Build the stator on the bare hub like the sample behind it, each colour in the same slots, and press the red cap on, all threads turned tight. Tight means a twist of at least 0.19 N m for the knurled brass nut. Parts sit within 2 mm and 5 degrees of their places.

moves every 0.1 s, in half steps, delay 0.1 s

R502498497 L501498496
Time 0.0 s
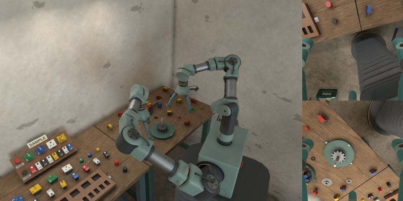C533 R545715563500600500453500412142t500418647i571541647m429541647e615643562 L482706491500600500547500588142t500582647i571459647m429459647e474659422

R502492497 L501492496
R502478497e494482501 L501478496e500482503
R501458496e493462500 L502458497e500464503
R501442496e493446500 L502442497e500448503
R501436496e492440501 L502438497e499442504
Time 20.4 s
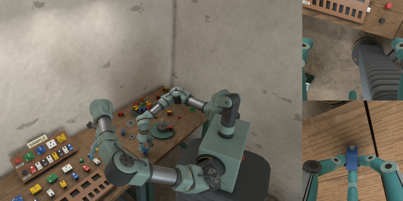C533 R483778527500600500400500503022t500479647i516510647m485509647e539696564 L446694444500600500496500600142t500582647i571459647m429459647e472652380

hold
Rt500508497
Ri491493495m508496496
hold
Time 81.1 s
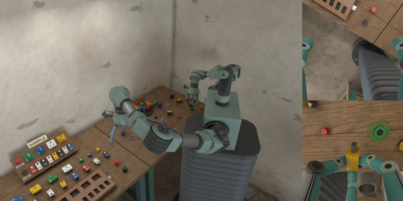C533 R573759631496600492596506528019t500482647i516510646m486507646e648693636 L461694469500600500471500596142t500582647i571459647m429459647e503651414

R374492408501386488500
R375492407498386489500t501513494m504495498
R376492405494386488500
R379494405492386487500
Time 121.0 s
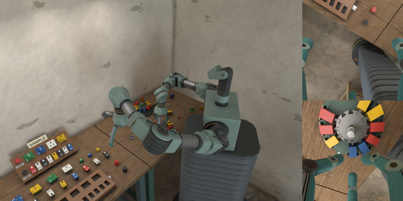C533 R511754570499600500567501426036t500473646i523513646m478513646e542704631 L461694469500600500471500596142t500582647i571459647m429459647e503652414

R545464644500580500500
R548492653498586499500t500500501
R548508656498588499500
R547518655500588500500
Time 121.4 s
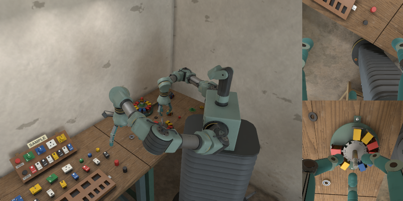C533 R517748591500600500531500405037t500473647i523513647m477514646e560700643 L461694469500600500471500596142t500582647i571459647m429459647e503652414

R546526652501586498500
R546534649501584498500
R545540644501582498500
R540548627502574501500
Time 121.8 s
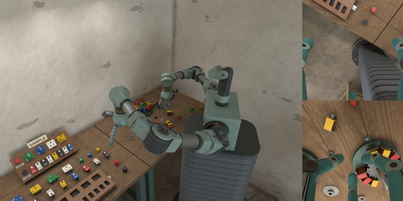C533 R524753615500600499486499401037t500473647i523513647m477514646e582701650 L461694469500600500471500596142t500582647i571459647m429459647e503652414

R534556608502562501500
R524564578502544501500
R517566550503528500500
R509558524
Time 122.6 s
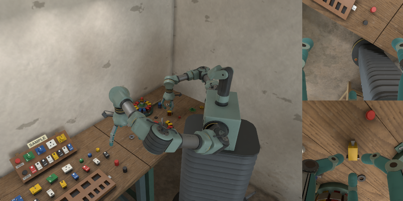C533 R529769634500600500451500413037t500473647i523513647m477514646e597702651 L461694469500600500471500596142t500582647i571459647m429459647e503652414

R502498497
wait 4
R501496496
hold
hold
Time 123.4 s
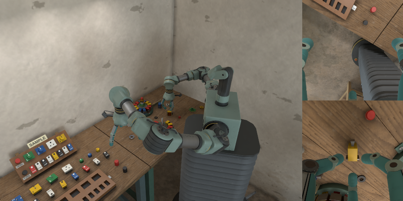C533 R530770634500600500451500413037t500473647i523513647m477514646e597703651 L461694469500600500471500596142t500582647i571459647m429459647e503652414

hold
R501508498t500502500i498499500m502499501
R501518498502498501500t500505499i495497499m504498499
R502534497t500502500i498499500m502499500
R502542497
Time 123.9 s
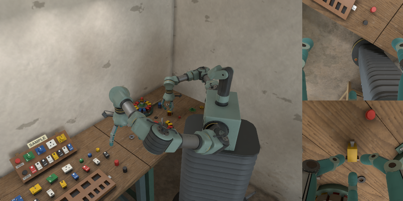C533 R529771633500600500452500412032t500476647i520512646m479512646e597703651 L461694469500600500471500596142t500582647i571459647m429459647e503652414

R502540497t500499500
R501530498t500505500i497498500m503498500
R500516497i496498500m504497500
R501506498500502500500t500505500i496498500
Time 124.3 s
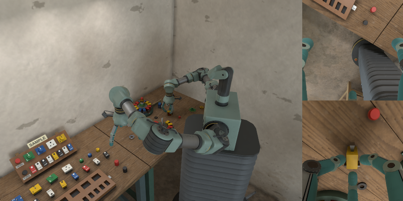C533 R529777633500600500452500412028t500479647i519511647m480512646e597705651 L461694469500600500471500596142t500582647i571459647m429459647e503652414

Rt500499500i496498500m504498500
Ri500499500m504498500
R501498498i501500499m504498500
Rt500502499i499499499m501500500
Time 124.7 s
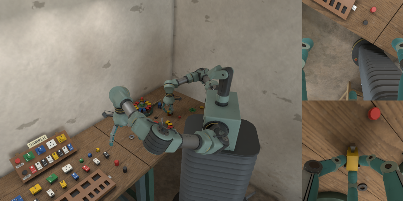C533 R529778633500600500451500413024t500479647i517510647m484509647e597705651 L461694469500600500471500596142t500582647i571459647m429459647e503652414

Rt500505498i494496498m504498498
Rt500507498i492495497m505497497
Rt500506498i492495497m506496497
Rt500507497i492495496m507496496
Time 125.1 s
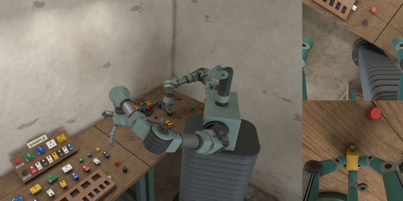C533 R529778633500600500451500413020t500480647i516510646m486508646e596705651 L461694469500600500471500596142t500582647i571459647m429459647e503652414

R502494497t500508497i490493496m508495496
R502480497i490493495
R501460496
R495424486500496500500t500508496m508496496
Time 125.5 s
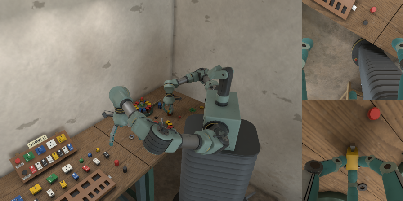C533 R529777633500600500451500413019t500481647i515510646m487508646e597705651 L461694469500600500471500596142t500582647i571459647m429459647e503652414

R490396470500490500500t500509496i491492495
R475378439500478500500i490492494m508496496
R462378407500468500500t500510496i488491493m510494495
R451390378500456500500t500511495i488490492m510494494e394490491
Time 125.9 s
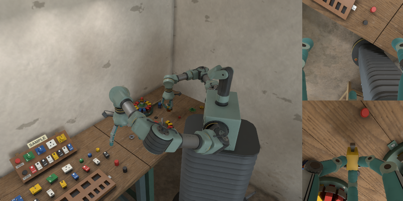C533 R527763628500600500457500410018t500481646i515510646m487508645e595702651 L461694469500600500471500596142t500582647i571459647m429459647e503652414

R444404361500450500500e369488482
R440418350500446500500i488490493e350484470
R438428346500444500500m509495495
R437438343500442500500
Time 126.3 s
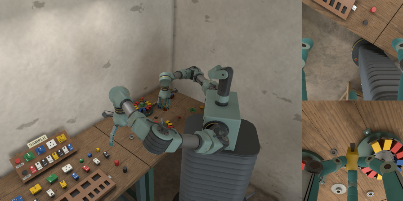C533 R518749608500600500481500402018t500481646i514509646m488507645e578701649 L461694469500600500471500596142t500582647i571459647m429459647e503652414

R439448342500442500500
R439472342500444500500
R441500351500446500500
R453542380500458500500i489489493m508496496
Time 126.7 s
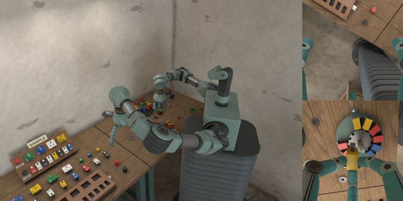C533 R509742584500600500512500401018t500481646i514509646m488507645e553698640 L461694469500600500471500596142t500582647i571459647m429459647e503652414

R468576416500470500500
R485592454500482500500
R494588478
R500570493
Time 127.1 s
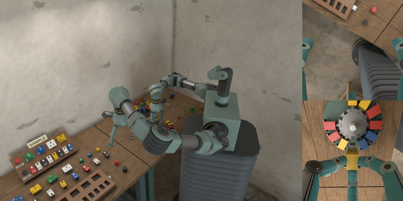C533 R503752571501600501528501404018t500481646i515509646m488507645e540703630 L461694469500600500471500596142t500582647i571459647m429459647e503652414

R502552497
R503530500
Ri489488492
hold
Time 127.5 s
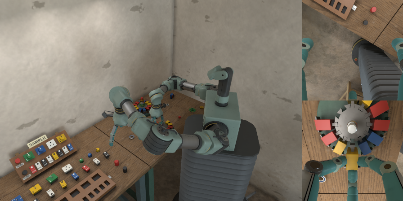C533 R503761570500600501529500404018t500481646i515509646m488507645e540709629 L461694469500600500471500596142t500582647i571459647m429459647e503652414

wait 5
R504498501
Ri489487492m507496497
hold
hold
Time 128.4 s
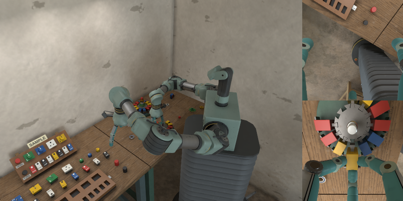C533 R503761570500600500529500404018t500481646i515509646m488507645e540710629 L461694469500600500471500596142t500582647i571459647m429459647e503652414

hold
R500502497502500497500
R498508496505500496500
R498518496
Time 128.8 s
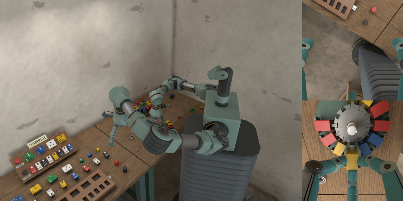C533 R503762570501600501529501404018t500481646i515508646m488507645e540710629 L461694469500600500471500596142t500582647i571459647m429459647e503652414

R500526497504500498500
R501526498
R503520500m506496497
hold
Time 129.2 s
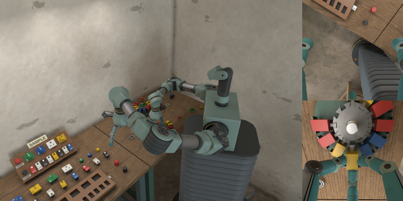C533 R503766570502600503529502404018t500481646i515508646m488507645e539711628 L461694469500600500471500596142t500582647i571459647m429459647e503652414

hold
hold
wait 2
R501500498
R501504498
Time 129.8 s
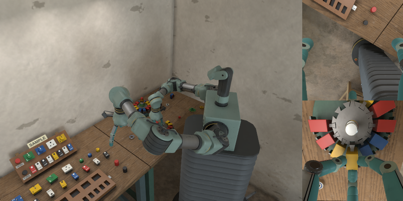C533 R503767570502600503529502404018t500481646i515508646m488507645e539712628 L461694469500600500471500596142t500582647i571459647m429459647e503652414

R501508498
R500510500m505496498
R502512501
R502512501
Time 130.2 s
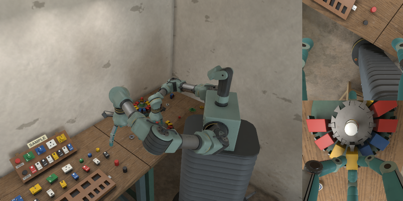C533 R503768570502600503529502404018t500480646i515508646m488507646e539713627 L461694469500600500471500596142t500582647i571459647m429459647e503652414

hold
hold
hold
hold
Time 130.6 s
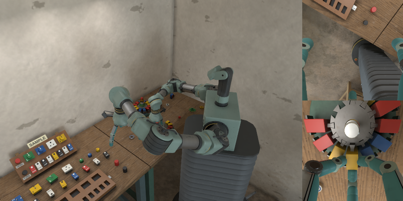C533 R503770570502600503529502404018t500480646i515508646m488507646e539714627 L461694469500600500471500596142t500582647i571459647m429459647e503652414

Rt500509496i491491494m504497498
R503496500t500503498i497496498m501499499
R503492500t500499500i501500500m499500500
R503486500
R503470500t500499500i501501500m498501500
R503450502t500497500i502501500m496502500
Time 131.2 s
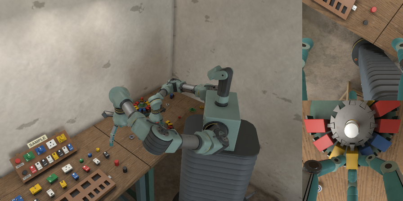C533 R503769570502600503529502404021t500479647i516509646m487507646e539714627 L461694469500600500471500596142t500582647i571459647m429459647e503652414

R504416515500494500500t500494500i507504500m491506500
R505390534500484500500
R509390574500464500500m494504501
R515408614498444499500
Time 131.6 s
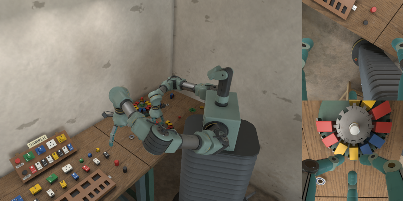C533 R503760572502600503531502405033t500474647i521512646m480511646e539707629 L461694469500600500471500596142t500582647i571459647m429459647e503652414

R520442647497426498500
R521468666497418498500
R521488673496412499500
R521500676497412500500
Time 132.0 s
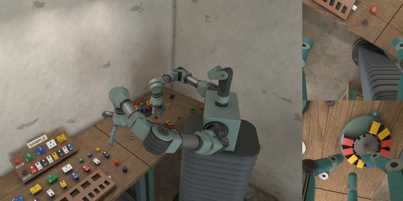C533 R505748591502600502560501420037t500473647i523513646m477513647e553696640 L461694469500600500471500596142t500582647i571459647m429459647e503652414

R519510674497410500500
R521516673500410500500
R521520673500410500500
R522524671500410500500
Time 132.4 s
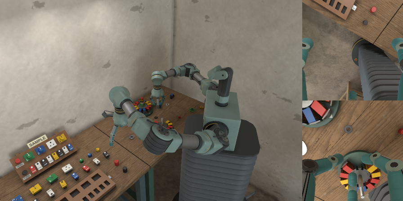C533 R507749618501600501590499456037t500473647i523513646m477513647e570693647 L461694469500600500471500596142t500582647i571459647m429459647e503652414

R522530671499412502500
R521536666499414502500
R519542652499420502500
R518550633502430501500
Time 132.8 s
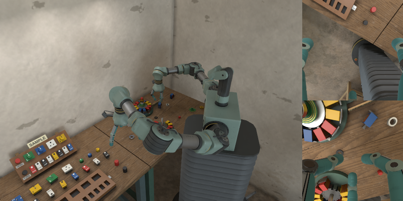C533 R510754644501600500600499500037t500473647i523513646m477513647e580693650 L461694469500600500471500596142t500582647i571459647m429459647e503652414

R515560601502446501500
R510564570502462501500
R507560538
R502548517
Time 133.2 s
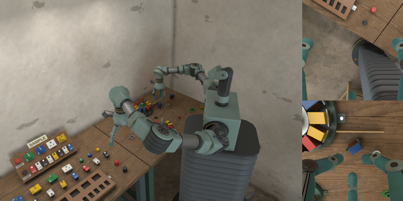C533 R512763662500600499595500532037t500473647i523513646m477513647e581695650 L461694469500600500471500596142t500582647i571459647m429459647e503652414

R502530504
hold
hold
hold
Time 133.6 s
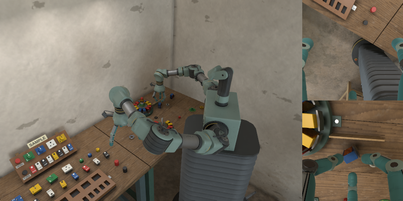C533 R512769665500600500593500536037t500473647i523513646m477513647e580698650 L461694469500600500471500596142t500582647i571459647m429459647e503652414

hold
hold
hold
R501496496
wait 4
R502506497t500502499i499499499m502499499
R502518497t500505498i494497498m507496497
R502532497t500501500i499500500m502499499
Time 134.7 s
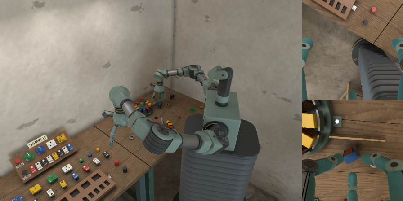C533 R512770664500600500593500536037t500473646i523513646m477513647e580698650 L461694469500600500471500596142t500582647i571459647m429459647e503652414

R502540497t500504499i495498499m505497498
R502538497t500507498i491495497m509495497
R502530497t500499501i500500501m499501501
R501516498500498500500t500501500i498499500m501499500
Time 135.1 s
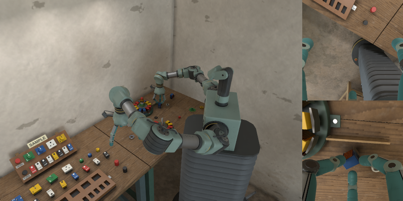C533 R512776664500600500593500536023t500479645i517510644m484509644e580700649 L461694469500600500471500596142t500582647i571459647m429459647e503652414

Rt500501502i501500503m497502504
R503508500500496500500i499499502
R502508501t500503501i498499501m496502505
Rt500505500i496498500m497502504
